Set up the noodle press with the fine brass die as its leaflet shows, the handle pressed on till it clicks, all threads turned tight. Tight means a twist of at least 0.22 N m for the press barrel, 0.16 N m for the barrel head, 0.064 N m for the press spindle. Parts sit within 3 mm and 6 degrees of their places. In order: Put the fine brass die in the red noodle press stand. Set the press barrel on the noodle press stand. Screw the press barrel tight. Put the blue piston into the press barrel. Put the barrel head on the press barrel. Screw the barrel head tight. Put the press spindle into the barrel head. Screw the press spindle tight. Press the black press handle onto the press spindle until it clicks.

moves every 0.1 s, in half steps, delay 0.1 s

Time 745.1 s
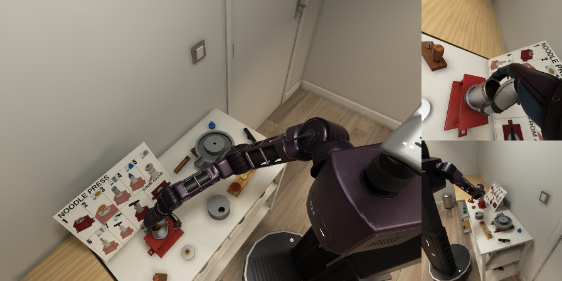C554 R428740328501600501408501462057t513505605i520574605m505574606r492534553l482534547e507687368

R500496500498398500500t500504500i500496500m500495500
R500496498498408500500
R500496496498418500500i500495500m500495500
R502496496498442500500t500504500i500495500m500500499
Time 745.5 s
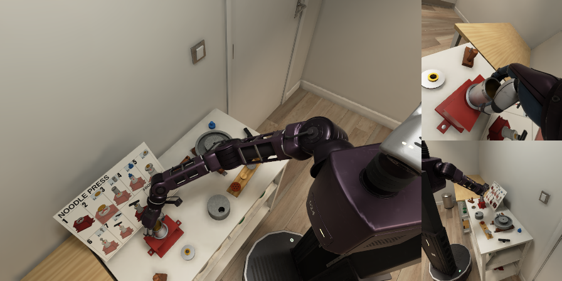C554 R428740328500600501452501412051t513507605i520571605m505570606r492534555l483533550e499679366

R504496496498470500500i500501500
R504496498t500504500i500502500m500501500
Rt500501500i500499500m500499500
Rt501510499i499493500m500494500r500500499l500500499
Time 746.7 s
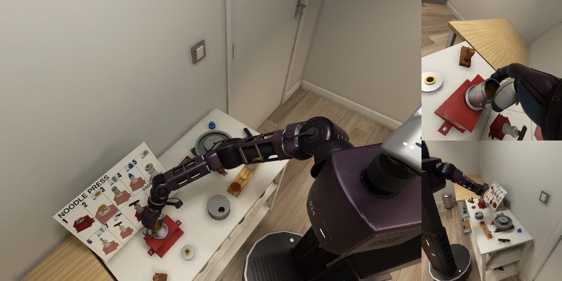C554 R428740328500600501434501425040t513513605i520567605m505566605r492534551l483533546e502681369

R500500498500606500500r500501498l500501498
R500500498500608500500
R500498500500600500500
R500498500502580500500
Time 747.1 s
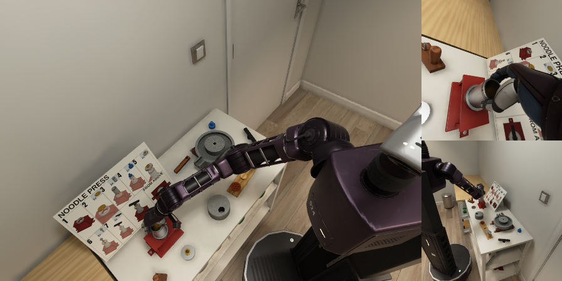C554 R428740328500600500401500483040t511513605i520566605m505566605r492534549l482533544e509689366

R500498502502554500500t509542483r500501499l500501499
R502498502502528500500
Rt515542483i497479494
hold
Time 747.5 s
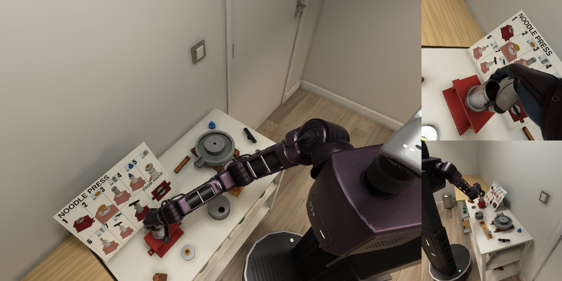C554 R428740327500600499403500522039t504513604i521564605m506566605r492535548l482534543e510692357

Rt517542483m498478493r500501499l500501500
Rt516537487i496482495m498481494
Rt507517498i498492499m499492499l500500501
Rt499500500i500501500m500501500r500499501l500499500
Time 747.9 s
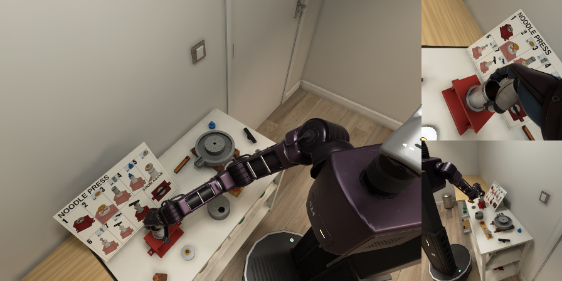C554 R428740327500600500403500523040t505513604i522564605m506566605r492536547l482535543e510692357

Rt499498500i500503500m500503500
Rt499496499i500504500m500505500
R502498500500502500500t503486499i499513500m500514500r500499502l500500501
Rt506488500m499510500r500498503l501499504
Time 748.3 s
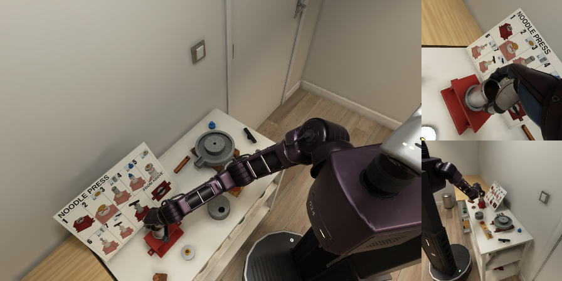C554 R428740328500600500403500524046t505510604i522568605m507570605r492535548l482534543e509692357

Rt506494501i498505500m499503500r500499505
Rt504501501l500499502
Rl500499502
Rt502503500r500500502l500499502
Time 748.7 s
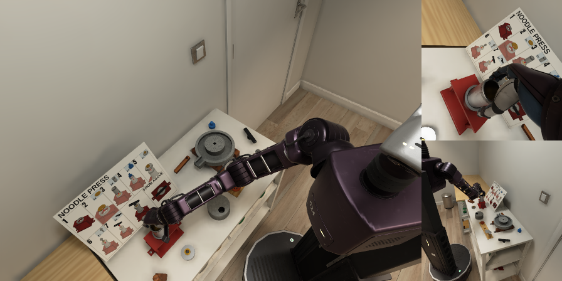C554 R428740328500600500403500524065t511500604i520577606m506577606r492534552l482533546e509692357

hold
Rr500500502l500500501
Rl500500501
R502488498
R502460498l501500501
R509442517499504508500
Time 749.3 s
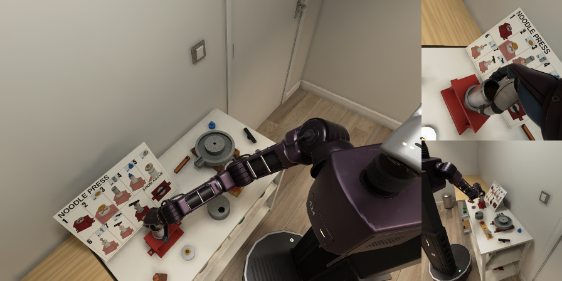C554 R428739328500600500403500524061t512503604i520576606m506577606r492534555l482532549e509692357

R527450562498514526500
R545470606497524542500t500510500i500492500m500491500
R555482633498530550500t500512500i500490500m500488500
R557484637500532548500t500511500i500490500m500488500
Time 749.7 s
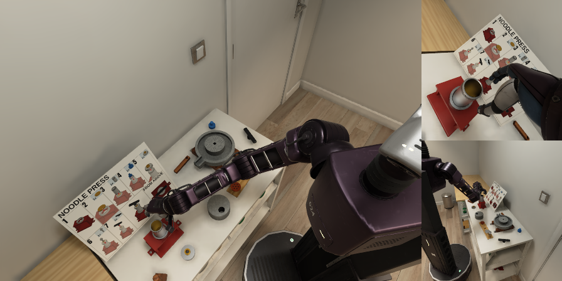C554 R431731338486599499406487532057t513505604i520574606m506575606r492534555l483532550e517695368

R555486635505534543500t500504500i500496500m500494500e600508573
R551484631505534535500t500503500i500496500m500497500e587498563
R549484633508534527500t500505499i500496499m500496499e576490556
R547484634507532517500t500501500i500497500m500499500
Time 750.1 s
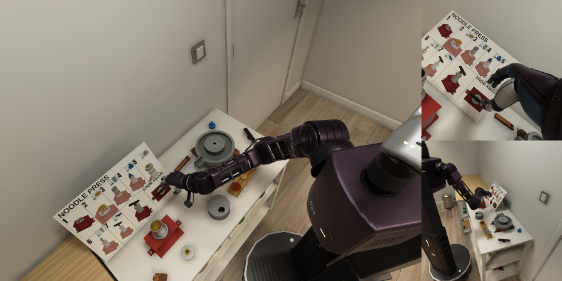C554 R441727364459591506422462550037t513515605i520565606m506563606r492534555l483532550e537697383

R547484636505532508500i500499500
R545482634504534502500
R547482634502534500500e536470545
R545482632502534498500e532466545
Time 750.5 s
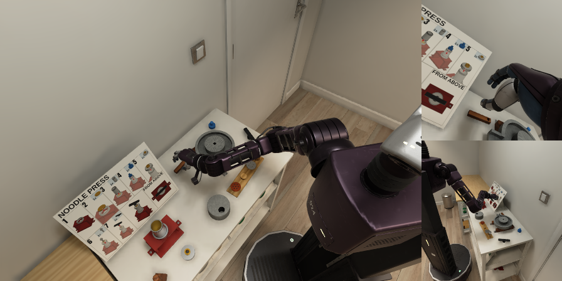C554 R449724391455587518438455564034t512516604i520562606m506562606r492534555l483532550e548693392

R545482632502532498500e529464543
R545482634502534498500e525466536
R545482634500534498500e521466534
R545482634496534496500e515464533
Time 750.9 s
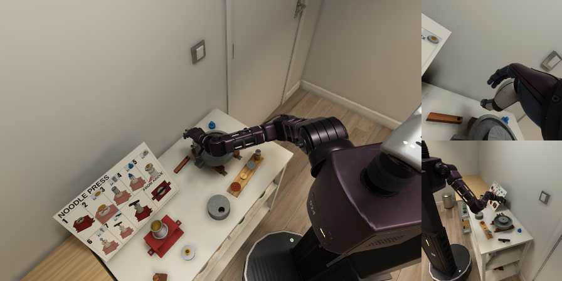C554 R458721417461588528453455576034t512516604i520562606m506562606r492534555l483532550e554687400

R545480634491532491500e505458537
R543480634483532485500e493452540
R541478636478532480500e479444540
R541480638470532475500e463436539
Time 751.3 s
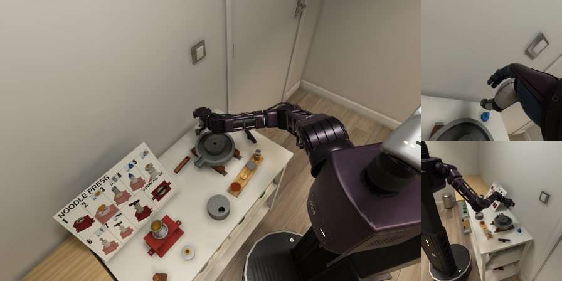C554 R467717444472591529468462587034t512516604i520562606m506562606r492534555l483532550e555679407

R541478640462532473500
R537480630460530473500
R531482605466524477500
R524486572477518484500
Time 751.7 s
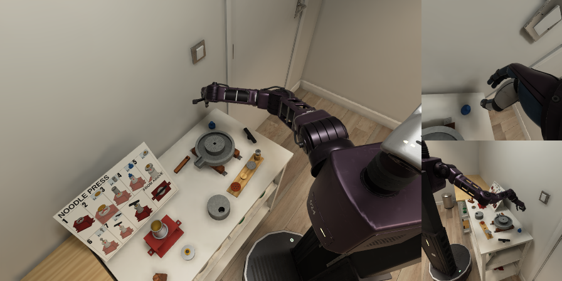C554 R476714470492599511483488598034t512516604i520562606m506562606r492534555l483532550e545666414

R513490533489508491500
hold
hold
hold
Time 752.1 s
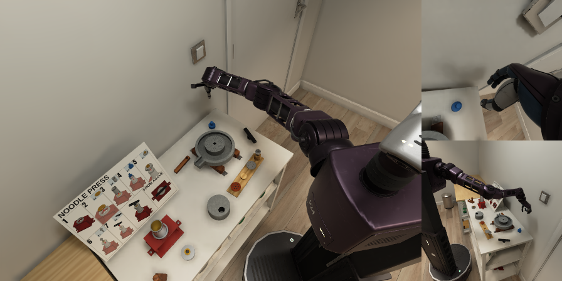C554 R479713479500600499490501600034t512516604i520562606m506562606r492534555l483532550e535661414

hold
hold
hold
R499498494
hold
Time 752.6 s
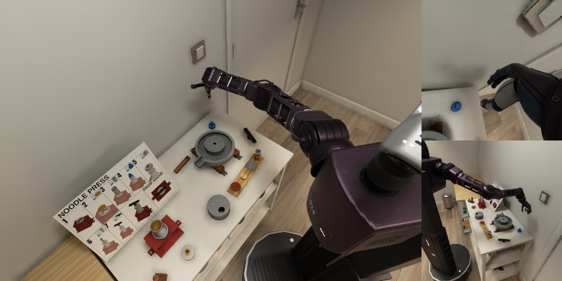C554 R479713479500600500490500599034t512516604i520562606m506562606r492534555l483532550e535661414

hold
hold
R502500498
R502508498e496508500
R502518496e498520500
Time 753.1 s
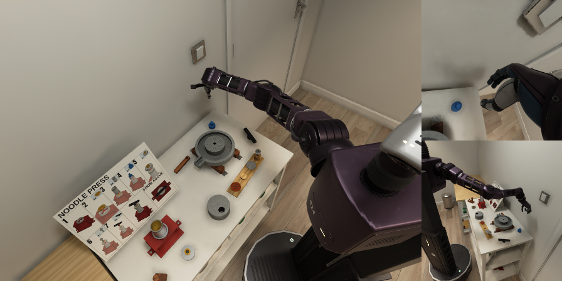C554 R479713479500600500490500599034t512516604i520562606m506562606r492534555l483532550e535661414

R502532496e498534500
R500542496e496542498
R500554498e492548495
R500552498e492548497
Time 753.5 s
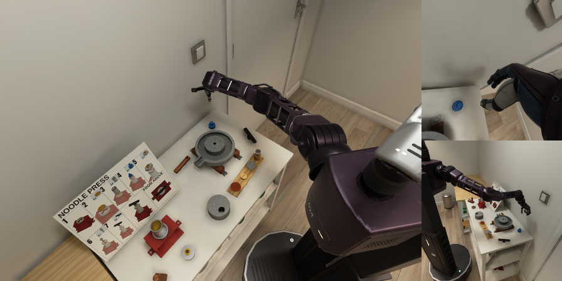C554 R479719479500600500490500599034t512516604i520562606m506562606r492534555l483532550e535667414

R502548496e496548498
R502542496e498546500
R502544496e496546500
R502542496e496544500
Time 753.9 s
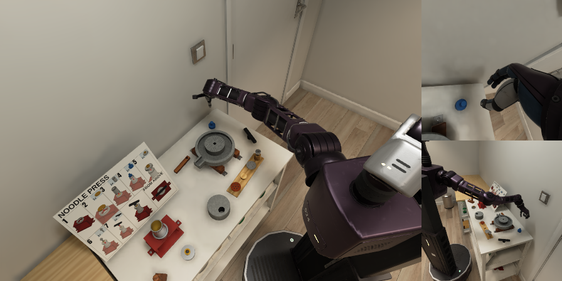C554 R479730479500600500490500599034t512516604i520562606m506562606r492534555l483532550e535678413

R500540496e496542500
R500538496e498542500
R502542498e496544500
R502544498e496544500
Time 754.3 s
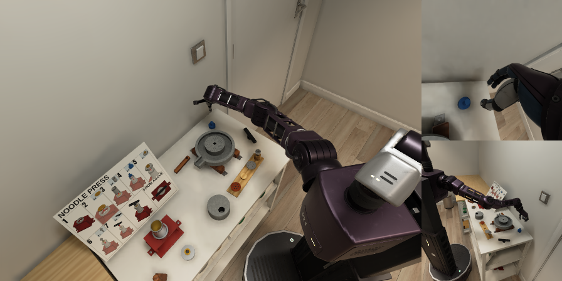C554 R479737479500600500490500599034t512516604i520562606m506562606r492534555l483532550e535684413

R502542498e498544500
R500542496e498546500
R500542496e498546500
R502546496e496548498
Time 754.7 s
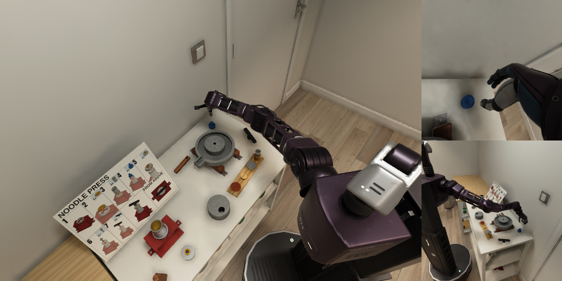C554 R479746479500600500490500599034t512516604i520562606m506562606r492534555l483532550e535693413

R502542498e496544500
R502542498e498544500
R500538496e500544502
R500532496e502542502
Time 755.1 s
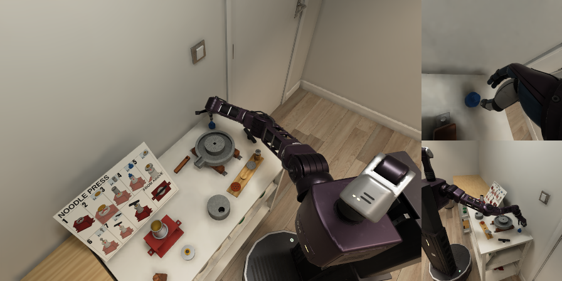C554 R479754479500600500490500599034t512516604i520562606m506562606r492534555l483532550e535702413

R500518498e500528502
R502506498
hold
hold
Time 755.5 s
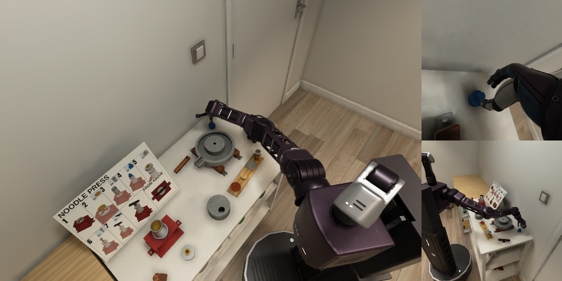C554 R479759479500600500490500599034t512516604i520562606m506562606r492534555l483532550e535707414

hold
hold
R502514494
R503526492
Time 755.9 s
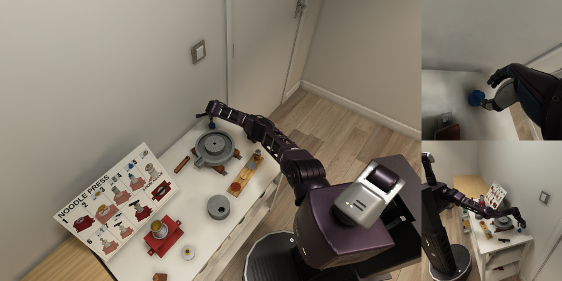C554 R479759479500600500490500599034t512516604i520562606m506562606r492534555l483532550e535707414

R502536494
R500534496t500505500i500494500m500494500
R500526496
R502514496t500505500i500494500m500494500
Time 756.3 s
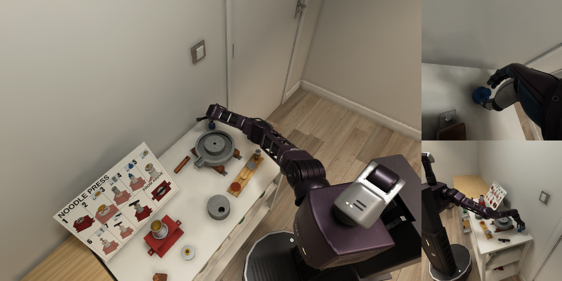C554 R479766479500600500490500599029t513518605i520559606m506559606r492534555l483532550e534710412

R502504498t500504500i500494500m500494500
Rt500504500i500494500m500494500
Rt500504500i500494500m500494500
Rt500504500i500494500m500494500
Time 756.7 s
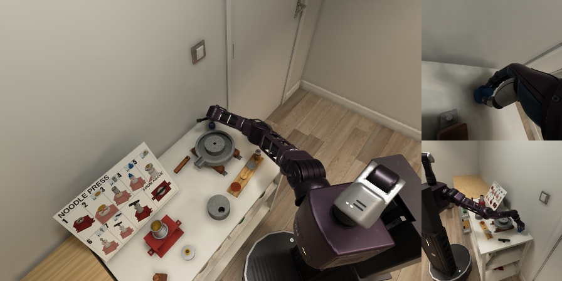C554 R479767479500600500490500599016t513523605i520552606m506552606r492534555l483532550e533711412

Ri500494500m500494500
Rt500504499i500498499m500498499
Rt501510497i499497498m499497497r500500499l500501499
Rt501515495i499495497m499495496r500500497l500500498
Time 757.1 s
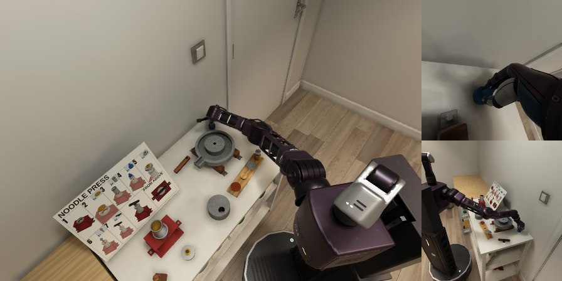C554 R479767479500600500490500599013t513523605i520549606m506549606r492534555l483532550e533711412

Rt501515495i498493497m499494496
Rm500493497l500500498
R502498496t501513496r500500498l501500498
Rr500500498
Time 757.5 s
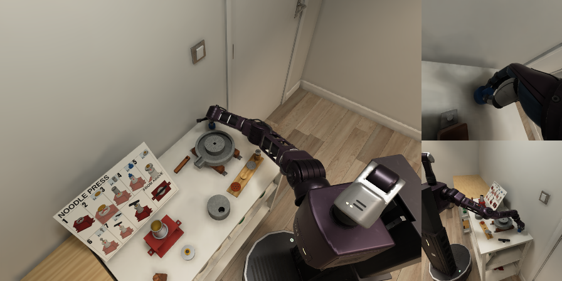C554 R479767479500600500490500599011t513526604i520549605m505549605r492534553l482533547e533711412

R504496498r500500498l500500498
hold
R502498498r500500498l500500498
hold
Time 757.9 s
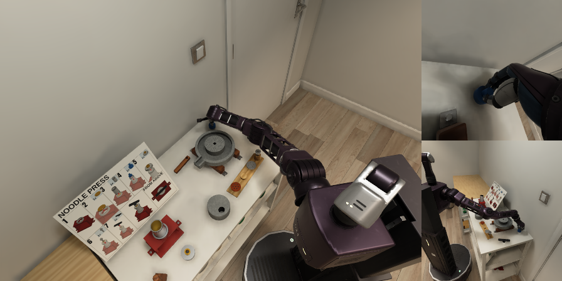C554 R479767479500600500490500599011t513526604i520549605m506549605r492534550l482533545e533711412

Rr499501498l500501499
R500496496
R502490496e496490500
R502480496e496480500
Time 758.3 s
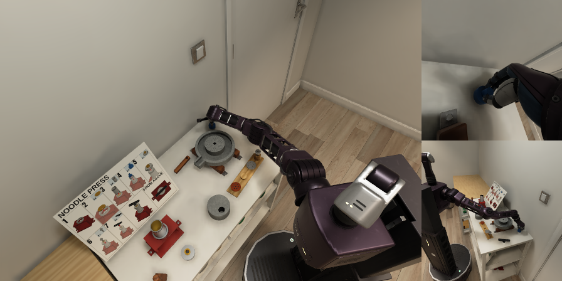C554 R479767479500600500490500599011t513526604i520549605m506549605r491534548l482534544e533711412

R502468498r500501499l500501499e496470498
R500460496e496462500
R500452496e498454500
R502444496e500450502
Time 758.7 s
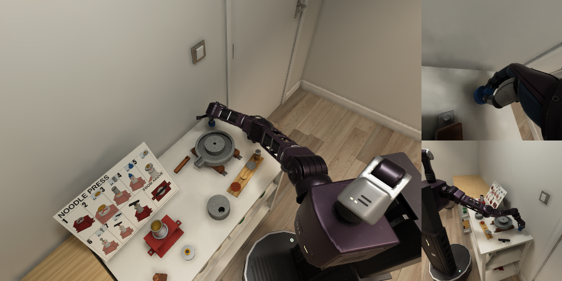C554 R479761479500600500490500599011t513526604i520549605m506549605r491535548l482534543e533705412

R502438498e502448502
R502442498e500450502
R502450496e498454500
R502450496e498452500
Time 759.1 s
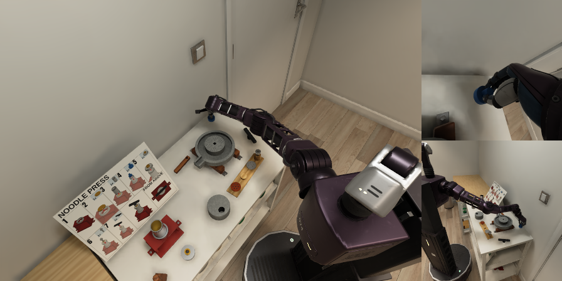C554 R479750479500600500490500599011t513526604i520549605m506549605r491535548l482535543e534696412

R500448496e496450500
R500446498e496450500
R502452498e496454500
R502454498e496454500
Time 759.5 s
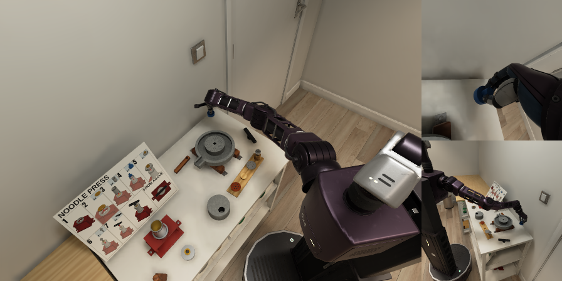C554 R479740479500600500490500599011t513526604i520549605m506549605r491535548l482535543e534686412

R502456496e496456498
R500452496e496452498
R500448496e496452498
R502448496e498452500
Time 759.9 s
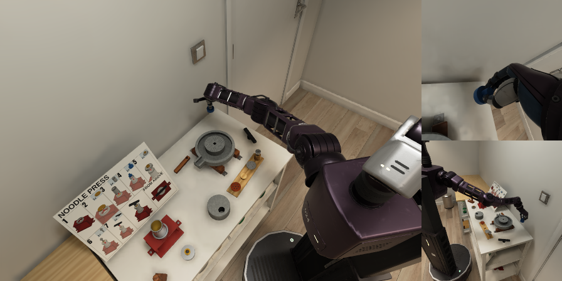C554 R479732479500600500490500599011t513526604i520549605m506549605r491535548l482535543e534677412

R502448496e498450500
R502448496e496450500
R500448496e494450500
R500452496e496452498
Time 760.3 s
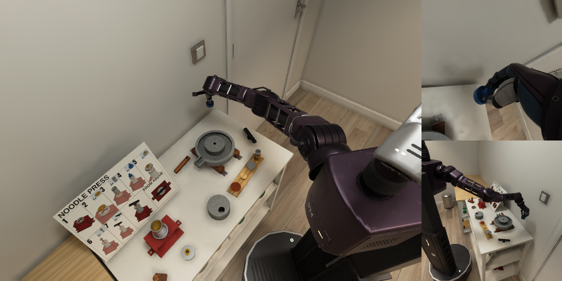C554 R479722479500600500490500599011t513526604i520549605m506549605r491535548l482535543e534668412

R502450496e496452500
R502448498e496450500
R502448496e496450500
R502448496e496450500
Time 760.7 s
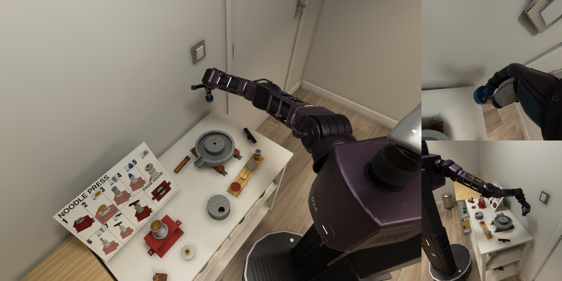C554 R479713479500600500490500599011t513526604i520549605m506549605r491535548l482535543e534658412

R502448496e496450500
R500452496e494450498
R500460496t500513496r500501499l500501500e490454495
R500468496e490464495
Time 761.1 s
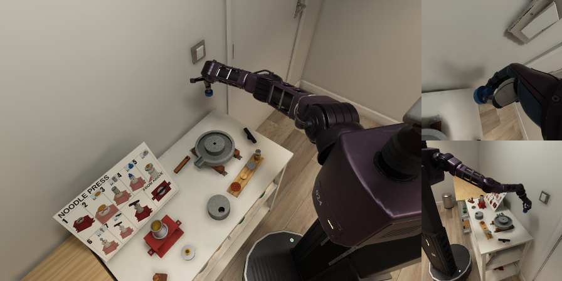C554 R479703479500600500490500599011t513526604i520549605m506549605r491535547l482535543e534649412

R502480496e494478498
hold
hold
R499498494500498500500
R484502473500486500500
